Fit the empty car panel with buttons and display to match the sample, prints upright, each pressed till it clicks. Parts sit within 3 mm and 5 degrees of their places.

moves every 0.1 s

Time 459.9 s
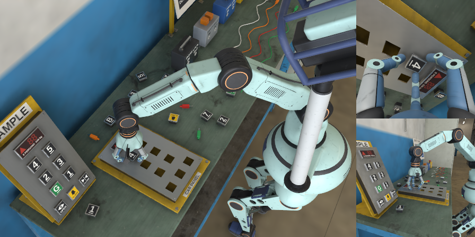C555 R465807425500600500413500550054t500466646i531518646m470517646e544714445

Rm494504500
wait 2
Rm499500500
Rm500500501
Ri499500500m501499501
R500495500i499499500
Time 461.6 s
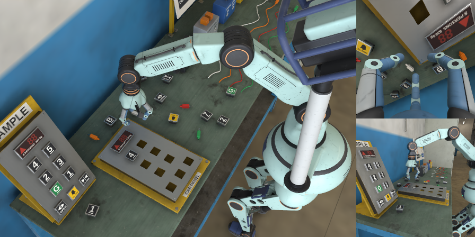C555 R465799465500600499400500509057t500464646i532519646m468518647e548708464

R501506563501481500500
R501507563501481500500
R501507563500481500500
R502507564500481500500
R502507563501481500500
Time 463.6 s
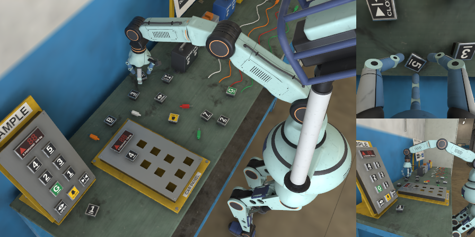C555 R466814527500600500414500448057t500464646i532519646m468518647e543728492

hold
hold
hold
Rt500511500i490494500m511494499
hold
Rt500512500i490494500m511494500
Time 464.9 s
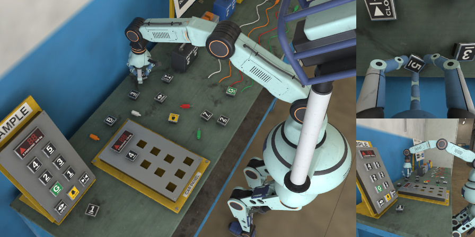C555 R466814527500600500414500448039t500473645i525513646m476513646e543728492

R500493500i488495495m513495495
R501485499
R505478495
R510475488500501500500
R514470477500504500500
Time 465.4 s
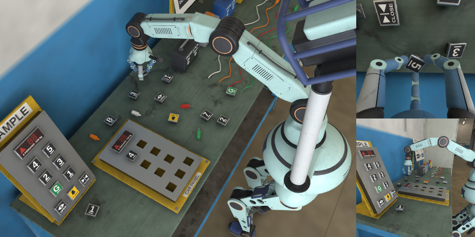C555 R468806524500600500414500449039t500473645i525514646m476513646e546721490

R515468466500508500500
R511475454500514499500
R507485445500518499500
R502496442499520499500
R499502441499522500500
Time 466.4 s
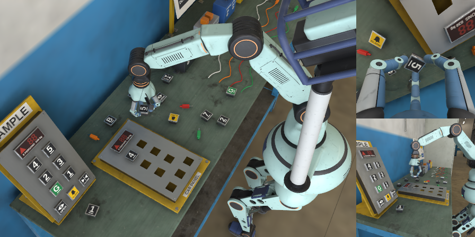C555 R473798467500600501401500515039t500473645i525514646m476513646e554701464

R498504442499522500500
R498504448499520500500i487496496
R498504455499518500500
R499502468499512500500
R499501481499507500500
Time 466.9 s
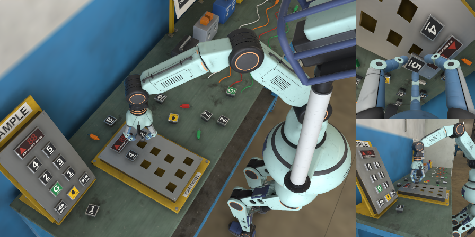C555 R472799442500600500411500546039t500474645i525514646m476513646e552703454

R500500492
R500500498
hold
hold
hold
R500505500
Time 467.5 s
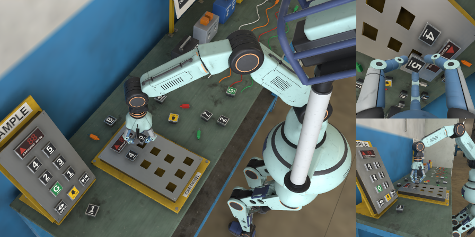C555 R472800439500600500413500550039t500474645i525514646m476513646e552703453

R500511500
R500514500i487495495m514496495
R500514500
R500512500
R500510500
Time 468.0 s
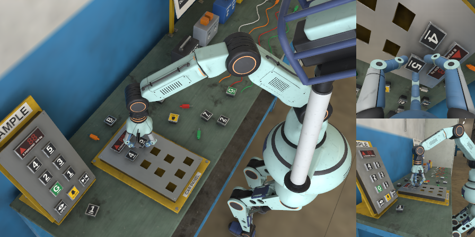C555 R472807439500600500413500550039t500474645i525514646m476514646e550705453

R500507500
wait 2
Rt500503499i493498498m507497498
Rt500499500i499500500m500499500
Rt500498500i502501500m498501500
Rt500496500i503502500m497502500
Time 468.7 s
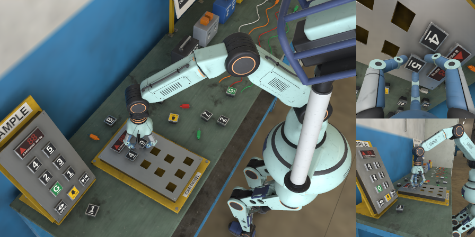C555 R472808439500600500413500550043t500472646i527515646m475514646e549706453

Rt500493500i506504500m494504500
Rt500493501i506504501m493505501
Ri506504501m493505501
Ri505503501m494504501
Ri504503500
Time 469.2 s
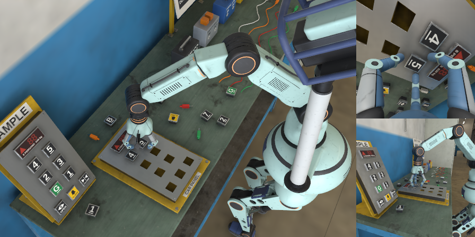C555 R472807439500600500413500550058t500464646i533519646m468519646e549706453

Rt500499500
Ri502502500
Ri500500501
Ri498499500
R500496500i498498500
R500487500i497498500
R505479502m501499500
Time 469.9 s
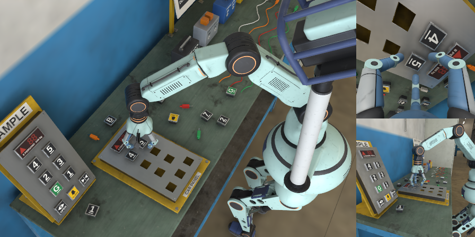C555 R472805439500600500413500550060t500464646i533519647m466520647e550705453

R514475505m502499500
R528480511m503499500
R543491517m502499500
R554500521
R557505523
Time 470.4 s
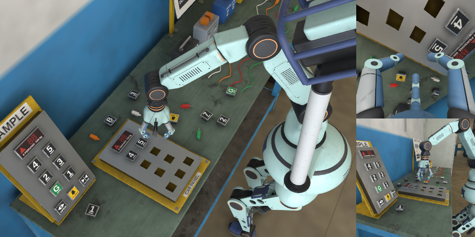C555 R490798446499600500413500550058t500464646i532518647m468519647e565691457

R556507522
R557508523
R557508522
R557508522
R555508522501501499500
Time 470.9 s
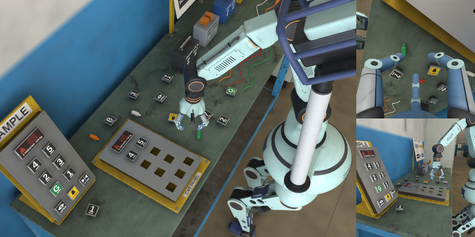C555 R521802458499600499413500550057t500464646i532518647m468519647e585680463

R556508522
R553507521
R549506519
R538505515
R524503510
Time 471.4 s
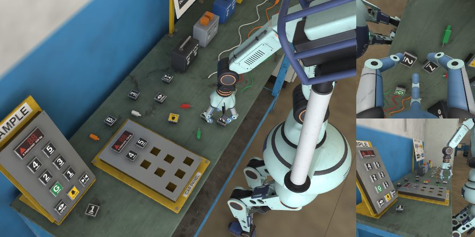C555 R547805469499600500414499551057t500464646i532518647m468519647e603675464

R512502505
R505501502
hold
hold
hold
hold
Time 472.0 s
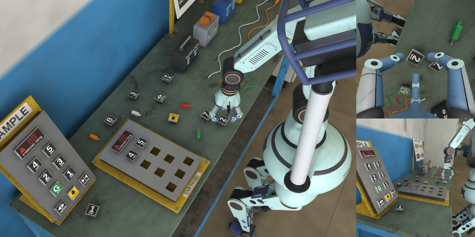C555 R551806471500600500414500551057t500464646i532518647m468519647e604675464

R500508500
R500515500
R500518500
R500516500
R500510500
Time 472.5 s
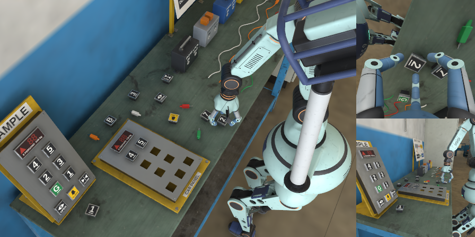C555 R551813471500600500414500551057t500464646i532518647m468519647e597676465

hold
hold
hold
Rt500511500i490494500m511494500
Rt500512500
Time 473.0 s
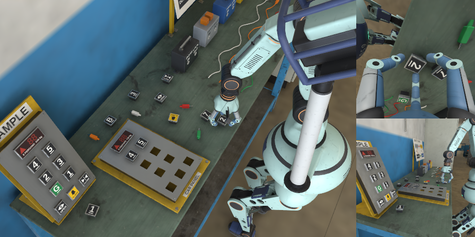C555 R551814471500600500414500551047t500469647i527516647m473516647e596676465

Rt500512500i489494500m511493500
Rt500501499i497498498m503498498
Rt500504498i491496496m508495496
Rt500508496i486493493m514493493
Rt500510496
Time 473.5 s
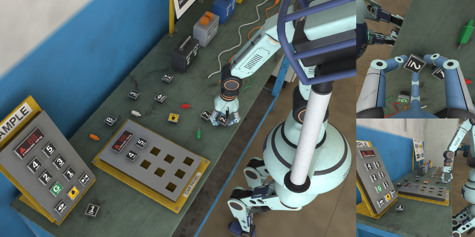C555 R551814471500600500414500551039t500473646i525513646m475513646e596676465

hold
hold
R500493500t500508497
R500484500
R499476499
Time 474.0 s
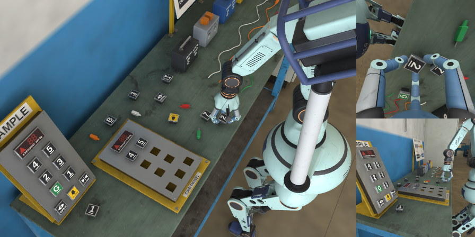C555 R551810471500600500414500551039t500474646i525513646m476513646e600675465

R495471496
R483467488
R470467478
R458480471
R452494467
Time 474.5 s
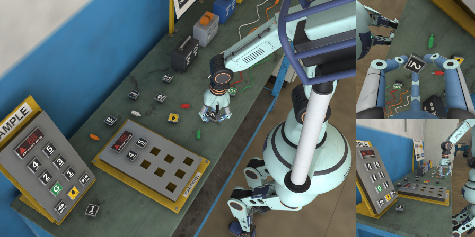C555 R536795460500600501414500551039t500474646i525513646m476513646e604674463

R449502465
R449505464
R449505464
R449505464
R449506464
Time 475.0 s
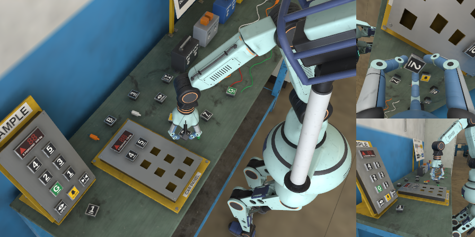C555 R509797440501600501414500551039t500474646i525513646m476513646e580682458

R449506465m514495495
R449505465
R450505465
R454505468
R459505472
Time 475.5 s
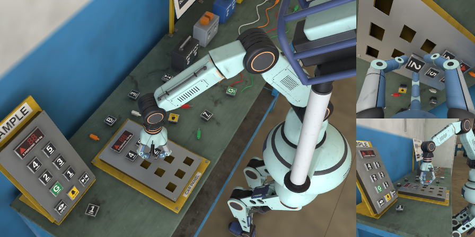C555 R483799422501600501414500551039t500474646i525513646m476514646e559696447

R471504480
R483503488
R493501495
R498500499
hold
hold
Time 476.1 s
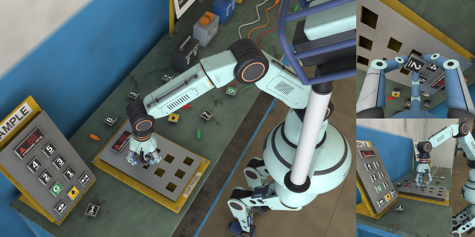C555 R477800417500600500414500551039t500474646i525513646m476514646e553703443

hold
R500505500i486495495
R500510499
R500513499
R500514500
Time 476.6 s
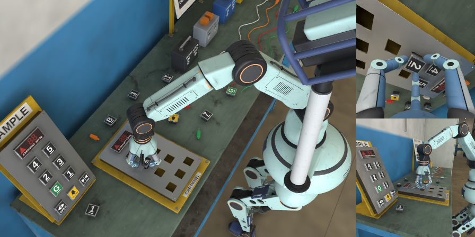C555 R477804417500600500414500551039t500474646i525514646m476514646e552704443

R500513500
R500510500
R500506500
hold
R500501500
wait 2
Rt500504499i493497498m507497498
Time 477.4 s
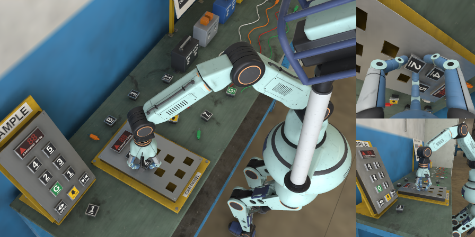C555 R477808417500600500414500551039t500474646i525514646m476514646e551705443

Rt500499500i499500500m501500500
Rt500498500i502501500m498501500
Rt500496500i503502500m497502500
Rt500493500i506504500m494504500
Rt500493500i507505500m493505500
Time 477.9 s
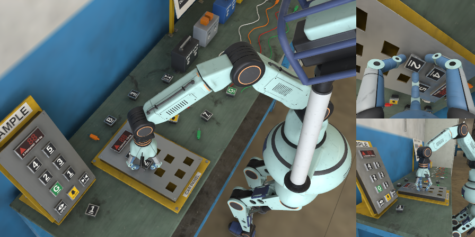C555 R477808417500600500414500551049t500467646i528516646m472516646e551705443

Ri507505501m493505501
Ri506504501m494504501
Rt500499501
hold
hold
R500492500
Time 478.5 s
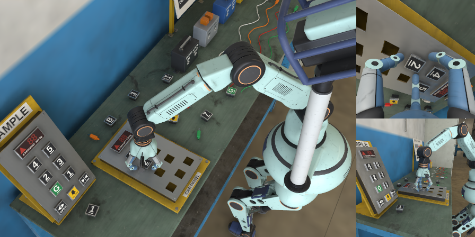C555 R477807417500600500414500551061t500464647i534520647m466520647e551705443

R500482502t500504499i495498499m505497499
R498476510t500507498i490494498m510494498
R496477522t500509497i487492496m513492496
R492485539500499500500t500496501i501501501m498501501
R490496553
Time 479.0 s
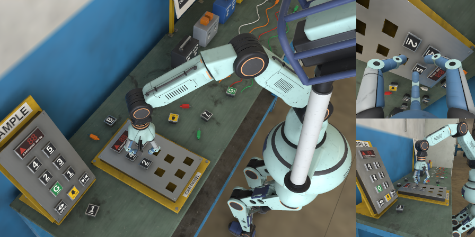C555 R474797429500600500413500550047t500468646i527516645m473515645e553702448

R488503560500498500500i507504502
R488506560
R489508560500498500500
R489508560
R489508560501498500500
